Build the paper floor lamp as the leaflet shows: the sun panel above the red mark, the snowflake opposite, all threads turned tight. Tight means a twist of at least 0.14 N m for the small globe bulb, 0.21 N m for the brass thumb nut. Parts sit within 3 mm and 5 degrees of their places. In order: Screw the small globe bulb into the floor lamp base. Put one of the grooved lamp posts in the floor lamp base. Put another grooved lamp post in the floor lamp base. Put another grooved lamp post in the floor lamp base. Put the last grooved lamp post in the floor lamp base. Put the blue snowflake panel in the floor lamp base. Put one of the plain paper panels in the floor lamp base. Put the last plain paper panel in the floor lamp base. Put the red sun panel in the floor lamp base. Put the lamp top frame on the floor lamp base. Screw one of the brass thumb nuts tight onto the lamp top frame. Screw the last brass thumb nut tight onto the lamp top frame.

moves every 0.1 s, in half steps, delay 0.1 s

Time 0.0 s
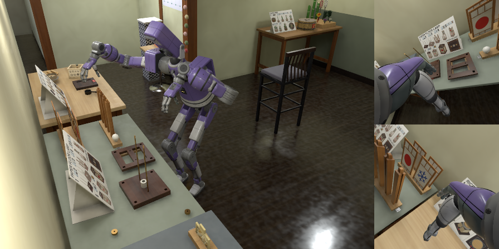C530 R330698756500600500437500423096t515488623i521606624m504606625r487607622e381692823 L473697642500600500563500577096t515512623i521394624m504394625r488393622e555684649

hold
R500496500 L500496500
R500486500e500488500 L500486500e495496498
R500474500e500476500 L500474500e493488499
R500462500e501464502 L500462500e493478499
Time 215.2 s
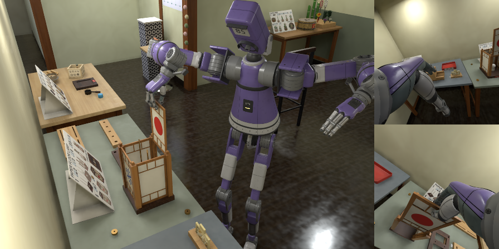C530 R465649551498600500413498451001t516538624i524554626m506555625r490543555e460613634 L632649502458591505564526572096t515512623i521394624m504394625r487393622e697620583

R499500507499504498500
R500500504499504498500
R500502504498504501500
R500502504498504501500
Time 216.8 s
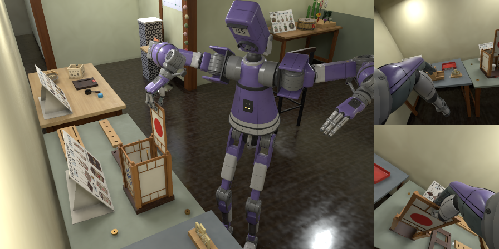C530 R464653554498600498411498454001t516538624i524554626m507555626r490543555e460615637 L632649502458591504564526572096t515512623i521394624m504394625r487393622e697620583

R502558499499500498500e497514504
R502570499
R502578499
R502580499
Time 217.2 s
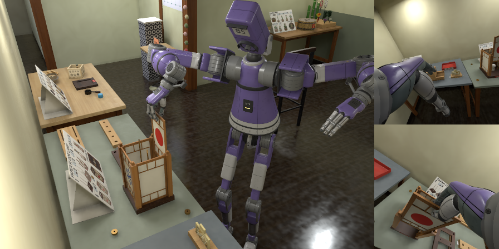C530 R464667553499600498411498454001t516538624i524554626m507555625r490543555e459619637 L632649502458591505564526572096t515512623i521394624m504394625r487393622e697620583

R500584500
R500582500
R501582502e499522489
R501582502e498520487
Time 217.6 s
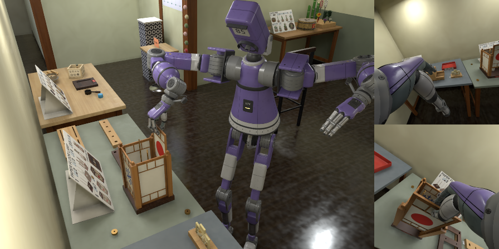C530 R464687553499600498411498454001t516538624i524554626m507555625r490543555e458626635 L632649502458591504564526572096t515512623i521394624m504394625r487393622e697620583

R500580500
R500576500
R500560500m499495497
R501546502
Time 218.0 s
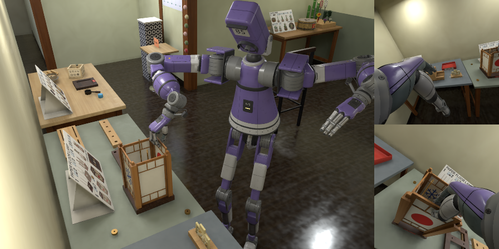C530 R464703553499600498411498454001t516538624i524554626m507555625r490543555e458632632 L632649502458591504564526572096t515512623i521394624m504394625r487393622e697620583

R500528500
R500514500
R500504500
hold
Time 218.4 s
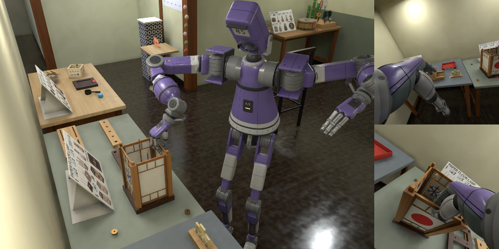C530 R465707553499600498411498454001t515538624i524554626m506555625r490543555e458633631 L632649502458591505564526572096t515512623i521394624m504394625r487393622e697620583

hold
Rt501506499i499497499m500498499
R500498500t500501500i500499500m500499500
Rt500499500i500501500m500501500
Rt500498500i500502500m500502500
Rt500498499i500503499m500503499
R500496500t500501500i500499500m500499500
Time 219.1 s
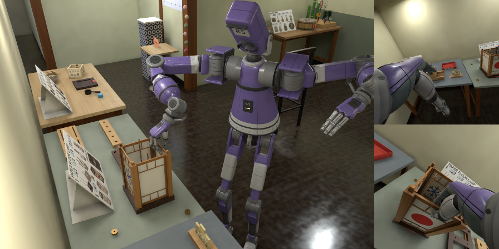C530 R465707553499600498411498454005t515535625i525556626m506556625r490543555e458633631 L632649502458591505564526572096t515512623i521394624m504394625r487393622e697620583

R500478500t500496500i500506500m500504500r500499502
R500458500t500497500i499505500r500499505
R500442500t500494500i499508500m500507500r500498508e501474511
R497436504t500499500i500502500m500502500r500498507e503470514
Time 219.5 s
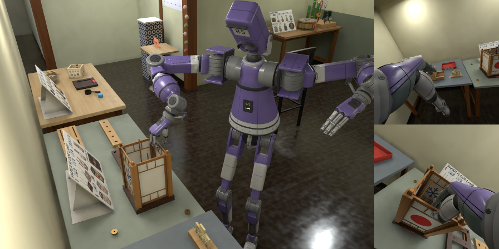C530 R464701553499600498411498454012t515533624i524561625m506560625r490542558e458630633 L632649502458591505564526572096t515512623i521394624m504394625r487393622e697620583

R486430516t500496500i500504500m500505500r500499505
R471432537t500498500i500502500m500502500r500499503
R460442558t500495500i500505500m500505500r500500502
R451460571t500498500i500502500m500502500
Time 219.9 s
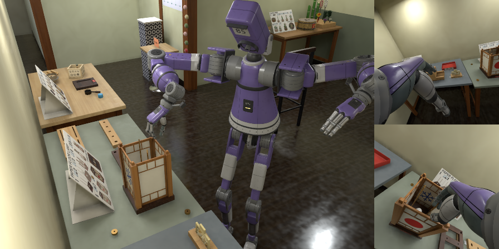C530 R460686559499600497411498454020t515529624i524565626m506565625r490540565e459628646 L632649502458591505564526572096t515512623i521394624m504394625r487393622e697620583

R452504575502498499500t500495500i500504500m500505500
R461548573t500498500i500502500m500502500
R470576566t500495500i500504500m500505500
R478588558t500498500i500502500m500502500
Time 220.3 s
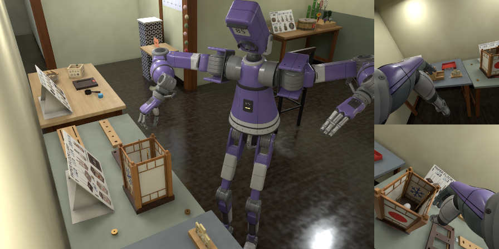C530 R452688573500600498412499453028t515525624i524568626m506569625r490540566e463632661 L632649502458591505564526572096t515512623i521394624m504394625r487393622e697620583

R483592551t500496500i500504500m500504500
R485596550t500498500i500502500m500502500
R486596547502500499500t500496500i500504500m500503500
R484594548t500498500i500502500
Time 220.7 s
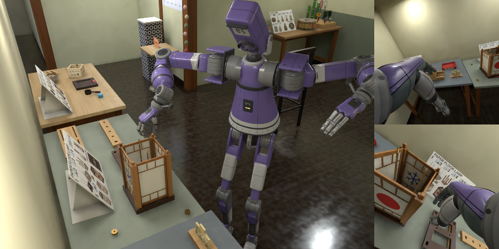C530 R448707585500600498412499453035t515522624i524572626m506572625r490540566e467636670 L632649502458591504564526572096t515512623i521394624m504394625r487393622e697620583

R479594548500498500500t500496500i500504500m500503500
R476590550t500498500i500502500
R466586553t500496500i500504500m500504500
R456580555t500498500i500501500m500502500
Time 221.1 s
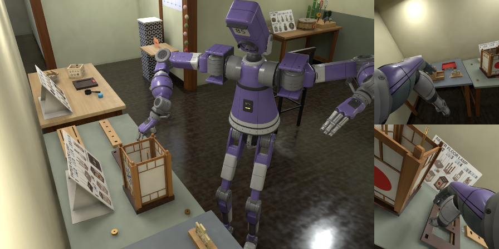C530 R444728595500600499412500452042t515519624i524576626m506575625r490540566e467637670 L632649502458591504564526572096t515512623i521394624m504394625r487393622e697620583

R445572556t500496500i500504500m500504500
R436564556502500499500t500498500i500502500m500502500
R427552556t500496500i500504500m500504500
R424542554i500502500m500501500
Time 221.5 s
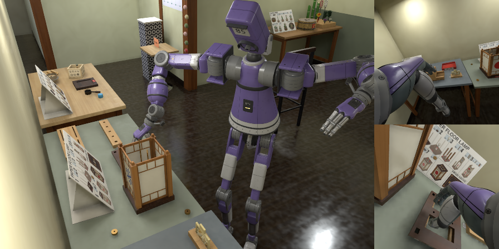C530 R432744607501600500412501452048t515515624i524579626m506579625r490540566e466639667 L632649502458591505564526572096t515512623i521394624m504394625r487393622e697620583

R431528545t500496500i500503500m500503500
R444516535501500502500
R467508519
R489502505
